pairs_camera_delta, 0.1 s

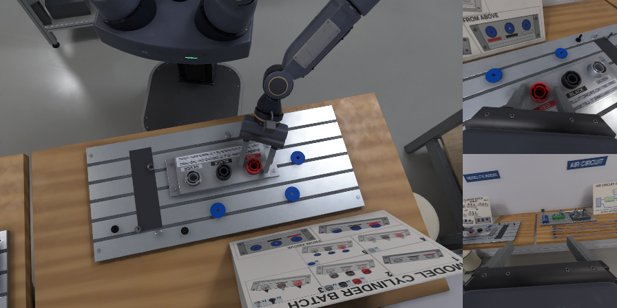R -668 -371 734, 20 98 -1, -98 20 -9, 110. L 60 27 877, -21 86 46, -96 -26 5, 56. Base. Camera 876, 4 -32 -95

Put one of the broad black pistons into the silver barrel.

R: position x=+0 y=+0 z=+0 | L: position x=+0 y=-1 z=-5
